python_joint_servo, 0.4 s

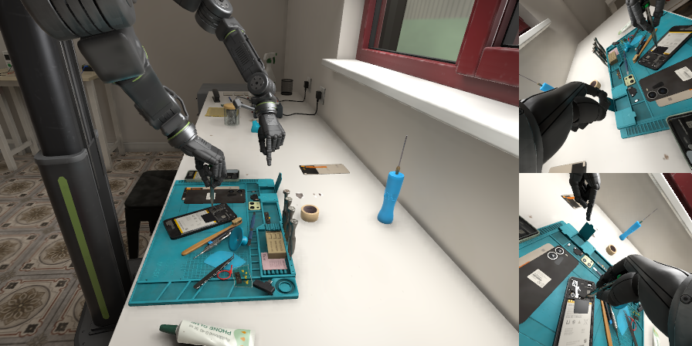R joints 9 62 -86 116 -26 -65 111, 245 -260 850, -1 -3 -100, 98 -19 -1, 1, tips 11 32 105, 20 47 106, 5 46 105, -8 34 52, -18 34 47. L joints 59 -2 -120 53 114 -18 -45, 421 -120 842, -6 0 -100, -13 99 1, 0, tips 28 -65 79, 24 -89 104, 5 -33 54, -8 -32 49, -18 -31 46. Torso joints 924. Base. Camera 189 -866 1180, 24 86 -45, 96 -26 2
right.servo_j([0.156, 1.076, -1.498, 2.029, -0.453, -1.135, 1.933])
right.gripper.move(0.001)
right.move_thumb(0.011, 0.032, 0.105)
right.move_index(0.020, 0.047, 0.106)
right.move_middle(0.005, 0.046, 0.105)
right.move_ring(-0.008, 0.034, 0.052)
right.move_little(-0.018, 0.034, 0.047)
left.servo_j([1.022, -0.040, -2.098, 0.927, 1.983, -0.319, -0.780])
left.gripper.move(0.000)
left.move_thumb(0.028, -0.065, 0.079)
left.move_index(0.024, -0.089, 0.104)
left.move_middle(0.005, -0.033, 0.054)
left.move_ring(-0.008, -0.032, 0.049)
left.move_little(-0.018, -0.031, 0.046)
torso.move(0.924)
base.move(0.000, 0.000, 0.000)

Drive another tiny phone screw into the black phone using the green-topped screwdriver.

right.servo_j([0.235, 1.167, -1.588, 2.021, -0.559, -0.868, 1.786])
right.gripper.move(0.000)
right.move_thumb(0.012, 0.036, 0.103)
right.move_index(0.020, 0.044, 0.105)
right.move_middle(0.005, 0.044, 0.104)
left.move_index(0.024, -0.092, 0.102)
